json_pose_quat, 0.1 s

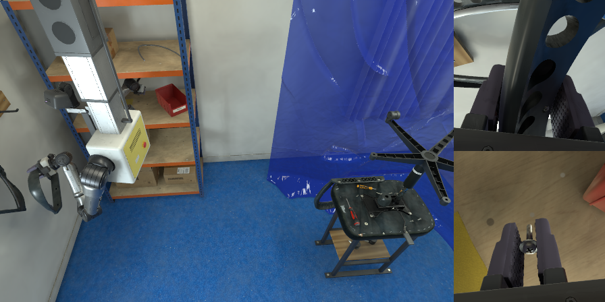R 149 -707 398, -7 -61 -79, -99 12 0, 15. L 470 155 425, 81 55 -20, -36 19 -92, 44. Base. Camera -691 1005 1585, 8 -69 -72, -99 -11 -1
{"right": {"position": [0.149, -0.707, 0.398], "rotation": [0.244, 0.629, -0.706, 0.216], "gripper": 0.015}, "left": {"position": [0.470, 0.155, 0.425], "rotation": [0.603, -0.607, 0.482, -0.191], "gripper": 0.044}, "base": [0.000, 0.000, 0.000]}

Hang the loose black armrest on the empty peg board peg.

{"right": {"position": [0.148, -0.707, 0.399], "rotation": [0.245, 0.626, -0.709, 0.215], "gripper": 0.012}, "left": {"position": [0.472, 0.150, 0.429], "rotation": [0.604, -0.602, 0.486, -0.191], "gripper": 0.035}}
